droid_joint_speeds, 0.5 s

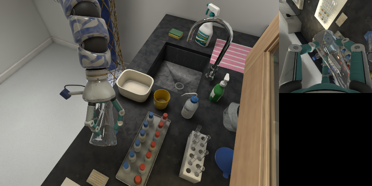R joints 13 35 -16 -2 -17 -20 -118, 1110 -109 1204, 62 -17 -77, -59 55 -59, 54, tips 0 -28 144, 34 19 146, -34 19 146. Torso joints 662. Camera 1324 -68 1656, -54 20 -82, 33 94 1

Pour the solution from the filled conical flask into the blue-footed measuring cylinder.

[-0.06, 0.01, 0.04, -0.07, -0.16, 0.08, -0.35, 0.73, 0.000, -0.002, 0.002, 0.000, 0.000, 0.000, 0.000, 0.002, 0.002, 0.000]
